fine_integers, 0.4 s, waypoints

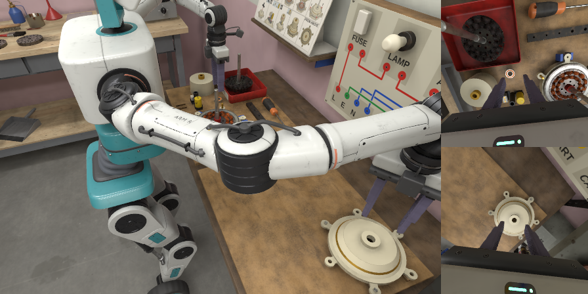R 493 -572 147, 1 -1 -100, 54 -84 1, 58. L 394 165 98, 0 -1 -100, -2 -100 1, 50. Base. Camera 68 -761 649, 25 70 -67, 94 -35 -2
49260,-57193,14701,30044,8894,93,5764,39416,16462,9760,31322,-335,-6,4975,0,0,0

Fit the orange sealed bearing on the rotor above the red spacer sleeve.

49276,-57215,14663,30039,8891,87,5764,39511,18084,8739,31393,-327,74,4975,-7,4,3
